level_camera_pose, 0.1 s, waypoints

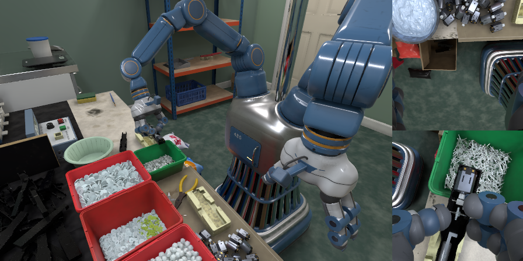R -148 411 674, 34 85 -39, -69 -6 -72, 12, tips 0 -18 108, 15 14 107, -15 20 110. L 179 301 264, 0 100 0, -55 0 83, 115, tips 0 72 116, 15 -71 117, -15 -71 117. Camera 510, 0 52 85, 100 1 0
R463603419534585461431494428012t500500500i500500500m500500500 L545575316500600500445500583115t500500500i500500500m500500500

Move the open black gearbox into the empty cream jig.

R457604427534585461431495428000t500503498m501495497
